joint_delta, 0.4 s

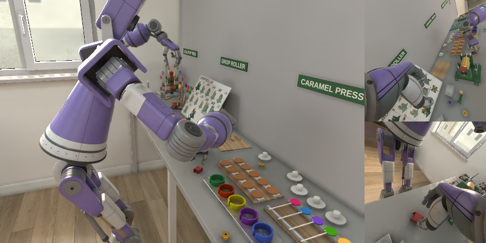R joints 62 51 -58 102 96 -80 -81, 365 -160 60, 0 0 -100, -49 87 0, 39, tips 15 20 124, 24 74 125, 6 74 125, -10 40 66. L joints 125 85 -76 106 109 -80 -16, 423 348 393, 0 0 -100, -76 65 0, 38, tips 15 -21 124, 24 -73 125, 6 -73 125, -10 -40 66. Torso joints 471. Base. Camera -46 -1039 592, 34 87 -35, 93 -36 1

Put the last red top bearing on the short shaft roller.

R492492496481492508486501t500500500i500500500m500500500r500500500 L500500500500500500499500t500500500i500500500m500500500r500500499 B500500500
